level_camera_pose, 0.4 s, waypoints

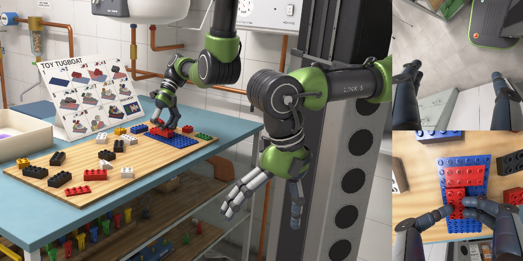R -90 481 1402, 0 100 -1, 65 1 76, 14, tips 0 -16 129, 12 16 131, -12 15 131. L 143 389 663, -27 96 -8, 92 28 27, 126, tips 0 75 145, 12 -74 147, -12 -74 147. Base. Camera 529, 2 32 95, 100 -5 0
R478620601500600499565501576014t500500500i500500500m500500500 L536597416473596492592528527126t500500500i500500500m500500500 B500500500

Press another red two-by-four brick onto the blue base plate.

R477622601500600499565501576000t500508495i500494497m500494497 L536597416473596492592529527126
